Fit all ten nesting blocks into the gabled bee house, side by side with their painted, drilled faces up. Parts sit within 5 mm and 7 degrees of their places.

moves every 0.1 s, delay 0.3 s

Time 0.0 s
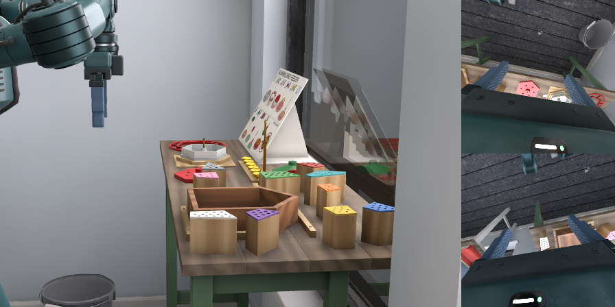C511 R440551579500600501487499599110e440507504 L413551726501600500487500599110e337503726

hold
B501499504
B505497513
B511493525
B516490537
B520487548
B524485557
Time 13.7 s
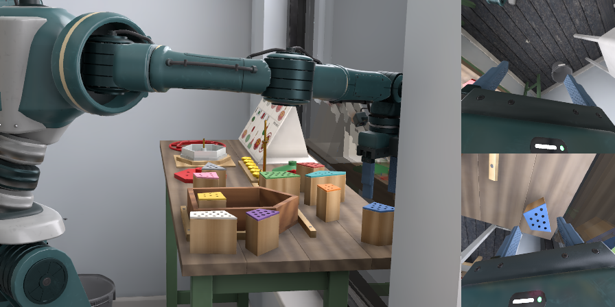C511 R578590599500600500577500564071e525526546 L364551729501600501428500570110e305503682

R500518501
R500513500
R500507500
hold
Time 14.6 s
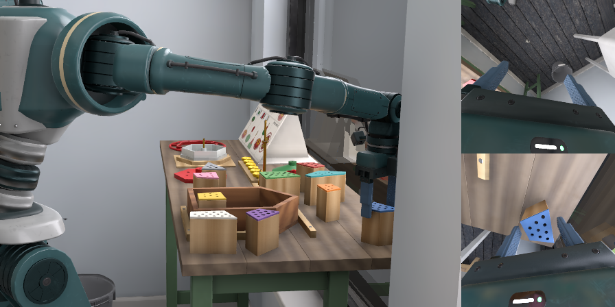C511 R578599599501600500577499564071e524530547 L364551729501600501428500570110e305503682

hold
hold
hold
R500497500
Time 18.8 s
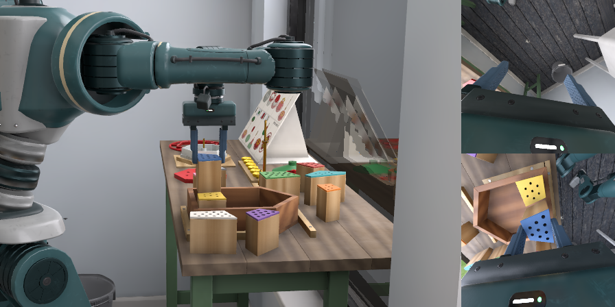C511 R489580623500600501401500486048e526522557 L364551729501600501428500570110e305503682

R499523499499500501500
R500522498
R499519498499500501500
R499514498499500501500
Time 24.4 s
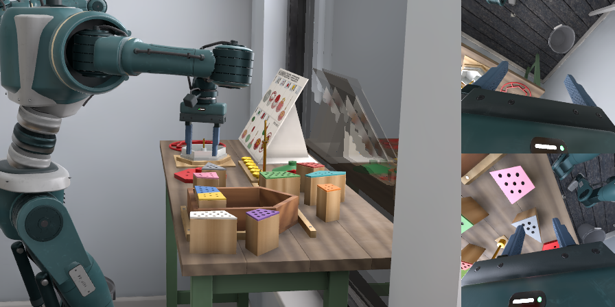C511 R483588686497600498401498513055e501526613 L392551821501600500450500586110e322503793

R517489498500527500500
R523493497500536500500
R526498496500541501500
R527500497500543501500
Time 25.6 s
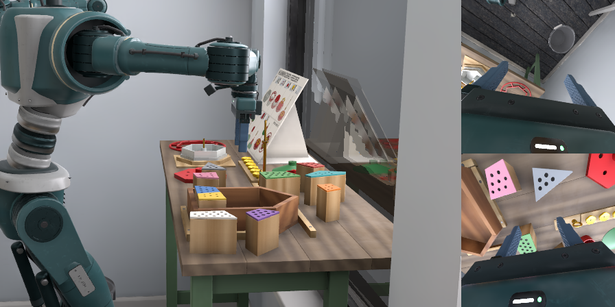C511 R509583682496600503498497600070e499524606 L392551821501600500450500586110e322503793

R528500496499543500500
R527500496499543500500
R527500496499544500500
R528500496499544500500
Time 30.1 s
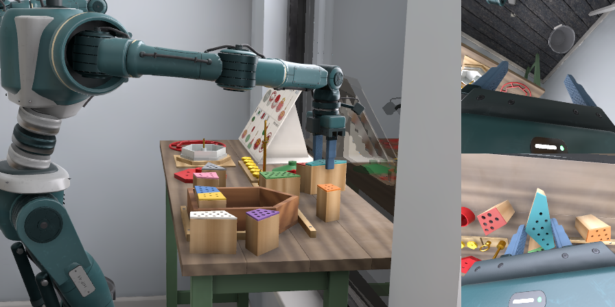C511 R559590676501600500541500409047e503529625 L392551821501600500450500586110e322503793

R484476482500477500500
R477489475500467500500e491493465
R474496471500462500500
R472499469500459500500
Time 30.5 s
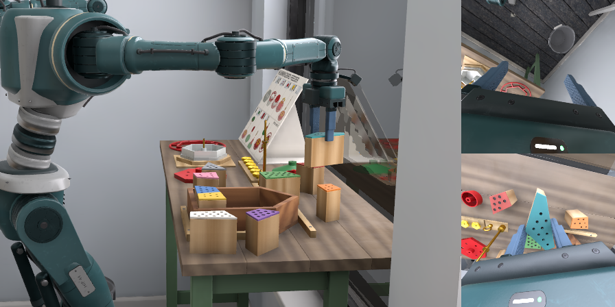C511 R556573672502600500556499417047e502522620 L392551821501600500450500586110e322503793

R471500469500458500500
R471501469500458501500
R472501469499458501500
R472500469499458501500
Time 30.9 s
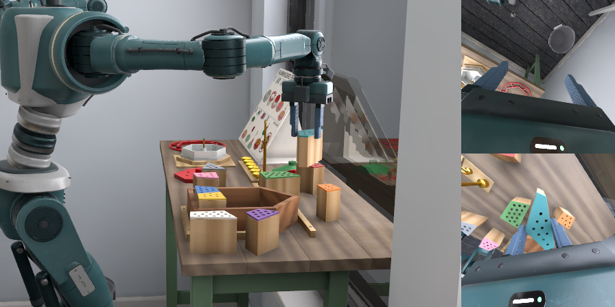C511 R544571659502600501593498462047e497520602 L392551821501600500450500586110e322503793

R472500469500459501500
R473500470500460501500
R476504474500465500500
R482510480500474500500
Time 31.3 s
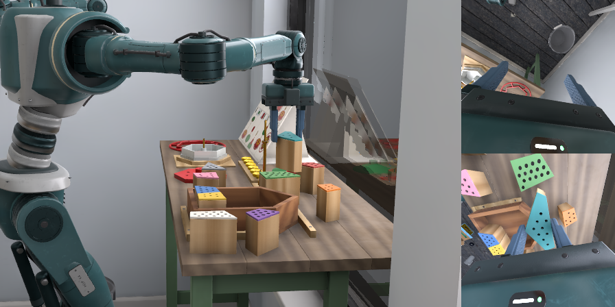C511 R532571645501600501597499526047e487521587 L392551821501600500450500586110e322503793

R489512488499484501500
R495509495499492501500
R499506498
hold
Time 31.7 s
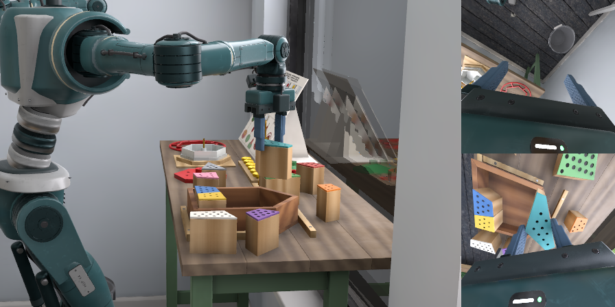C511 R522574635501600501574499567047e476522575 L392551821501600500450500586110e322503793

R500500500
hold
hold
R501500499
R501501498500500499500
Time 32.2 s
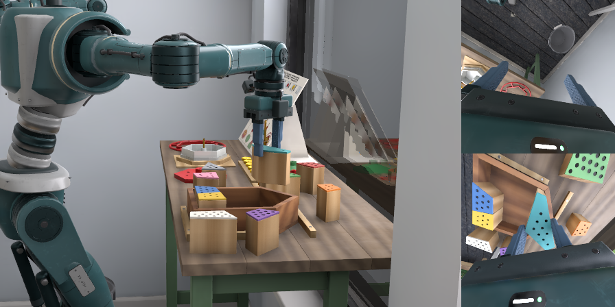C511 R522577634500600500571500570047e475522574 L392551821501600500450500586110e322503793

R501502498
R501503499
R501505499
R500507500
R500509500
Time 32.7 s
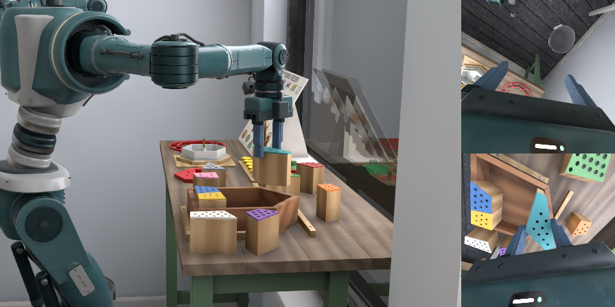C511 R522577633501600500571499570047e475522574 L392551821501600500450500586110e322503793

R500512500
R500518500
R500522501501500499500
R501524501
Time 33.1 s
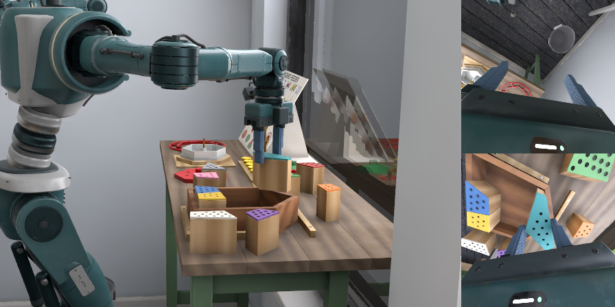C511 R522581633501600500571499570047e475523574 L392551821501600500450500586110e322503793

R502523501500500498500
R502518501500500498500
R501513501
R502509501
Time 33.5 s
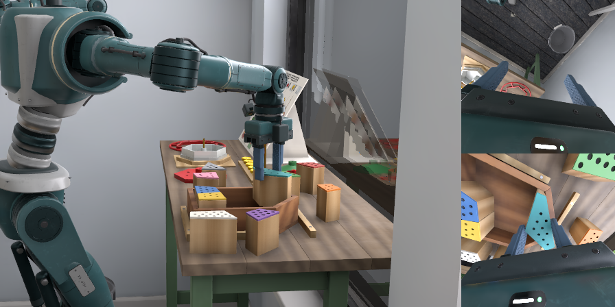C511 R523591633502600501571498570047e475524574 L392551821501600500450500586110e322503793

R502506501500500499510
R501502501501500499507
hold
hold
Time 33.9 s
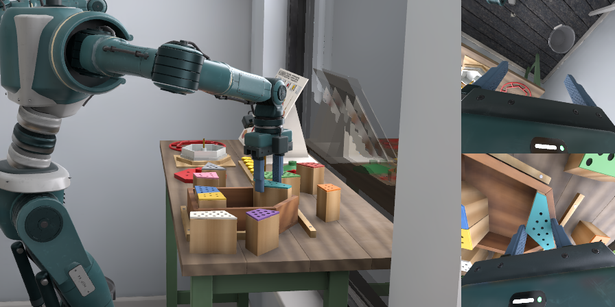C511 R523597634503600500571498570047e476525575 L392551821501600500450500586110e322503793

hold
hold
R500496500
R501490501500502499500
R503482504500507499500
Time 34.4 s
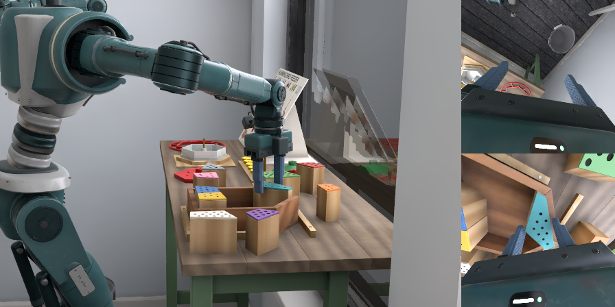C511 R523597634504600501571497570054e476525575 L392551821501600500450500586110e322503793

R505477509499513500509
R509482517499524500500e516497512
R513490524500534500500e521497519
R515496527500539500500e523500523
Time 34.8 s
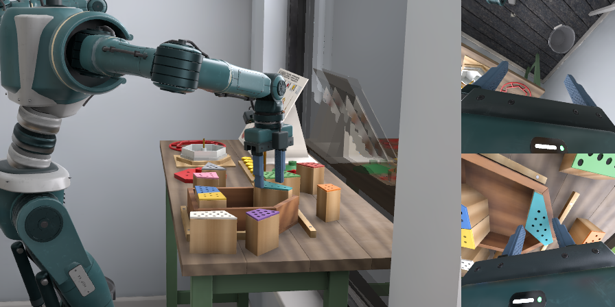C511 R524593635505600501575496566054e476524575 L392551821501600500450500586110e322503793

R515500528500541500500e523501525
R516500529500543499500
R516500529500543499500
R515500529500543499500
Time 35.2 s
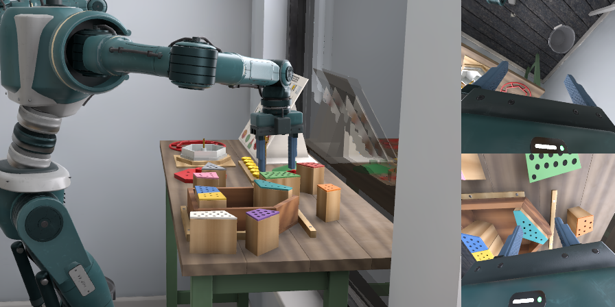C511 R529587644504600499597496525063e484524583 L392551821501600500450500586110e322503793

R515500529501542499500
R515501530501542499500
R515501530500543499500
R516500530500543499500
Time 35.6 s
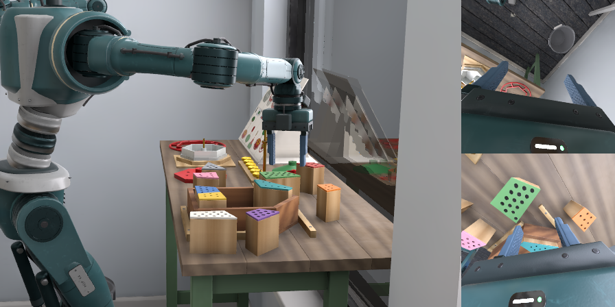C511 R536587657503600496592496460063e493525596 L392551821501600501450500586110e322503793

R516499530501542499500e511498532
R515500529501542500500
R515499529501543499500
R515500530501543499500
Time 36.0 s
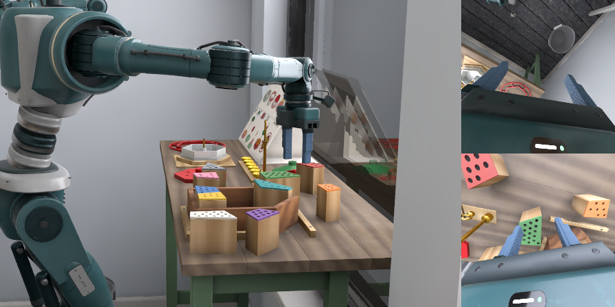C511 R542587671502600496548496413063e500526610 L392551821501600501450500586110e322503793

R516501530501542499500
R515501530501541500500
R514501528501539500500
R512502523501532499500
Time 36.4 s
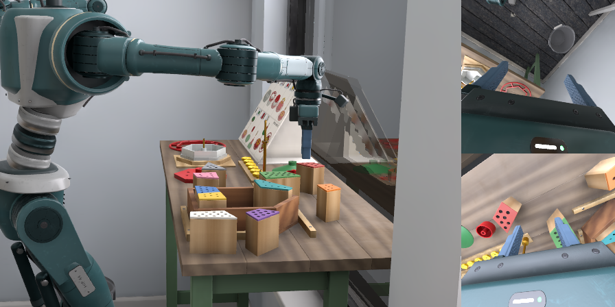C511 R549587684500600497485497401063e503526626 L392551821501600500450500586110e322503793

R509504516501523499500
R505504509500513499500
R502504504500505499500
hold
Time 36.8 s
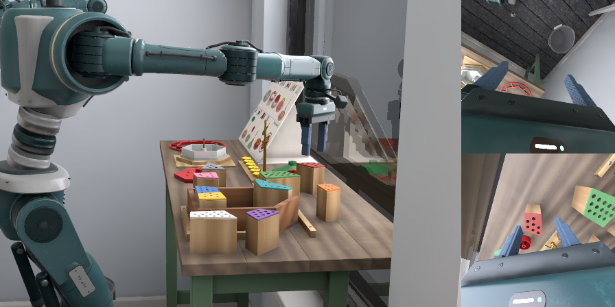C511 R555588696499600500433499426063e503528642 L392551821501600500450500586110e322503793

R501501499500500500500
hold
hold
R498501500
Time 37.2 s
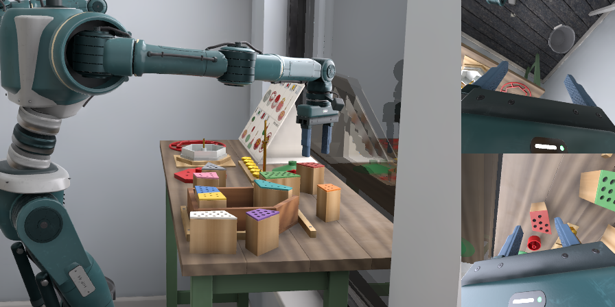C511 R556589699500600500424500435063e503529646 L392551821501600500450500586110e322503793

R497503500500500499500
R498509500
R498514501500500499500
R498518501
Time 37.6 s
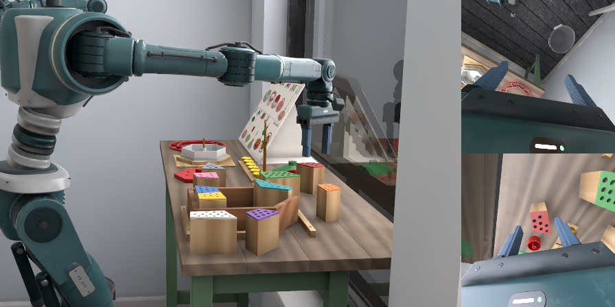C511 R556590699500600500424500435063e503529646 L392551821501600500450500586110e322503793

R499518500
R500514500
R500508500
hold
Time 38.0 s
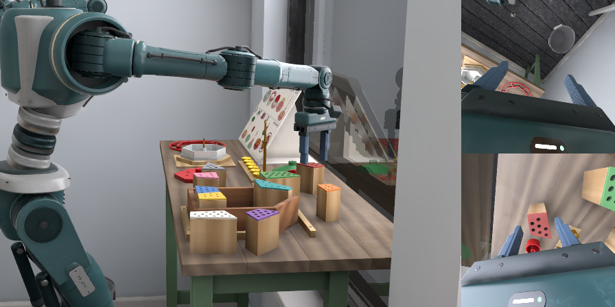C511 R555595699501600500424501435063e503531645 L392551821501600500450500586110e322503793

hold
hold
R501500500500500500462
hold
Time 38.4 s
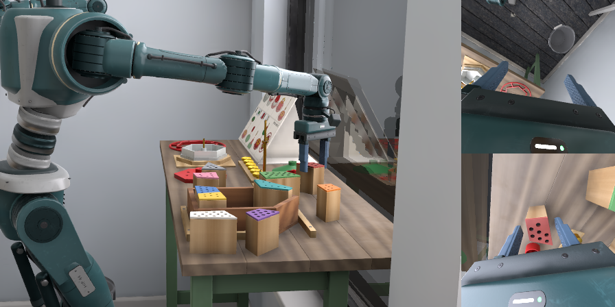C511 R555599699501600500424501434063e503533645 L392551821501600500450500586110e322503793

hold
hold
hold
hold
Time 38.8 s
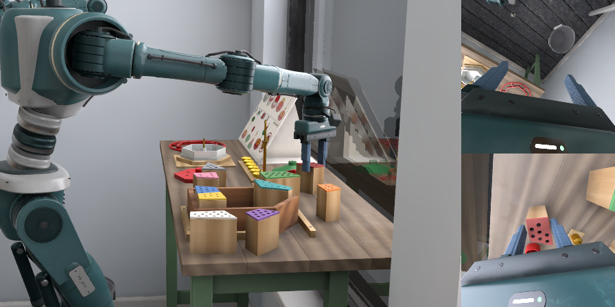C511 R555599699501600500424501434043e503533646 L392551821501600500450500586110e322503793

R500497500
R500493500
R500482500
R499468500
R495458496500495500500
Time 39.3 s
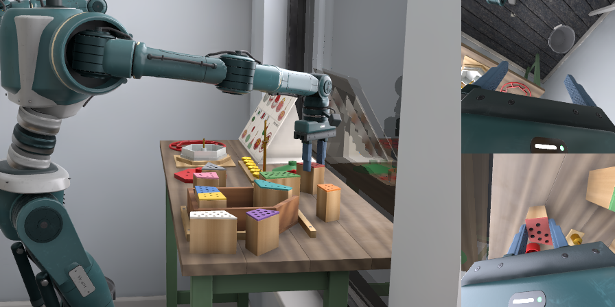C511 R555599699501600500425501434040e503533645 L392551821501600500450500586110e322503793

R489453490500488500500
R481458482500478500500
R472469474500468500500
R465481467499461500500
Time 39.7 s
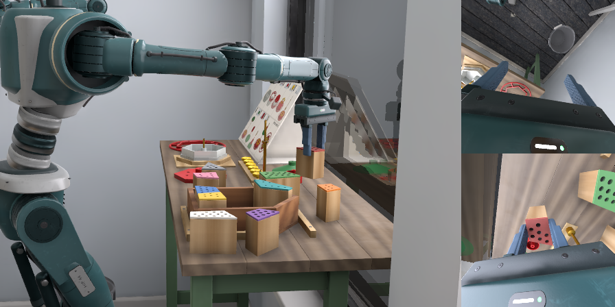C511 R554586698501600500426501432040e504527642 L392551821501600500450500586110e322503793

R461492464499457501500
R460499465500455501500
R460501465500455501500e484498453
R460500464499455501500
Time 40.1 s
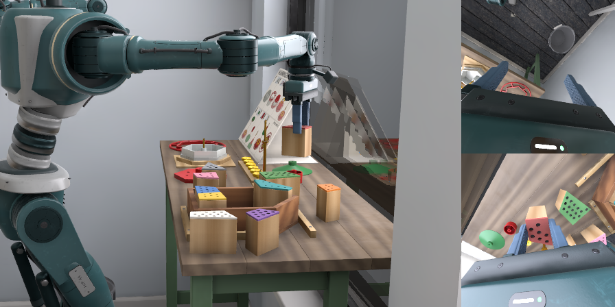C511 R543572687502600500463501407040e503521622 L392551821501600500450500586110e322503793

R460500464499455501500
R460501465500456501500
R460501465500456501500
R460501464499455501500
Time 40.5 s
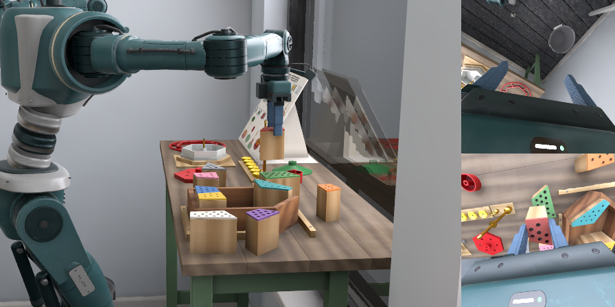C511 R526572672502600501531500405040e496520601 L392551821501600500450500586110e322503793

R460501464499455501500
R461501465499455501500
R462500465499456501500
R466503469499462501500
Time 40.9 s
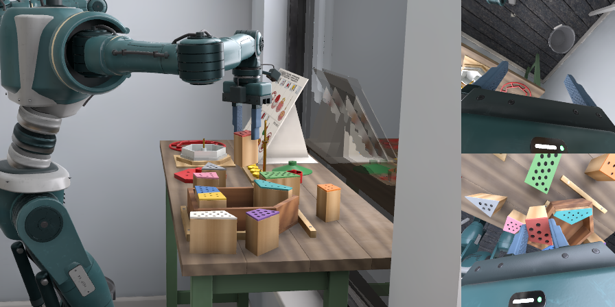C511 R508572656502600501584499445040e485522583 L392551821501600500450500586110e322503793

R473510476499470501500
R483512485499480501500
R492510493500490501500
R497507498
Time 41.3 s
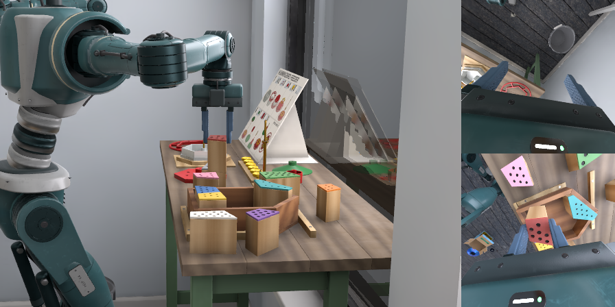C511 R492572641501600500600499506040e468522569 L392551821501600500450500586110e322503793

hold
hold
hold
R500501501
